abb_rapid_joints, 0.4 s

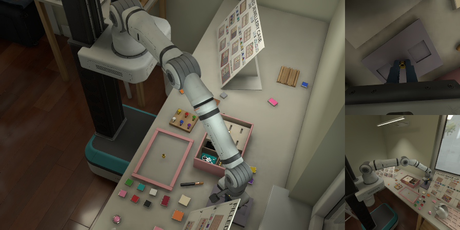R joints 35 80 43 0 57 85, 656 -421 30, 0 0 -100, -87 50 0, 13. Torso joints 581. Base. Camera 677 -993 1279, -24 55 -80, 92 39 0
MoveAbsJ [35.2,79.8,43.4,-0.1,57.0,84.6], vmax, fine, tool0;
g_MoveTo 12.6;
Set_torso [581.1];
Set_base [0.0,0.0,0.0];

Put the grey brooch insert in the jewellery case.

MoveAbsJ [35.1,72.7,48.6,-0.1,59.0,84.6], vmax, fine, tool0;
g_MoveTo 0.0;
Set_base [-0.2,0.0,0.0];
